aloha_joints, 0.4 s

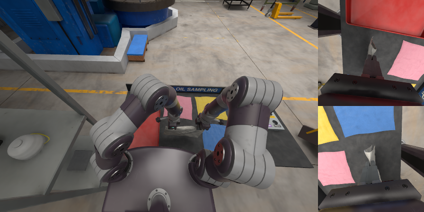R joints 14 0 51 111 -1 18 -103, 316 -256 200, 0 0 -100, -100 1 0, 2. L joints -45 26 26 104 0 25 -46, 312 -66 197, 0 0 -100, 100 -1 0, 2. Torso joints 814. Base. Camera 13 2 879, 57 3 -82, 5 -100 0
[-0.789, 0.447, 0.450, 1.816, 0.005, 0.432, -0.800, 0.02, 0.249, -0.003, 0.892, 1.932, -0.012, 0.318, -1.794, 0.02, 0.814, 0.000, 0.000, 0.000]

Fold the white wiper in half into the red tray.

[-0.784, 0.429, 0.436, 1.817, 0.004, 0.465, -0.803, 0.01, 0.249, -0.021, 0.871, 1.940, -0.010, 0.351, -1.796, 0.00, 0.814, 0.000, 0.000, 0.000]
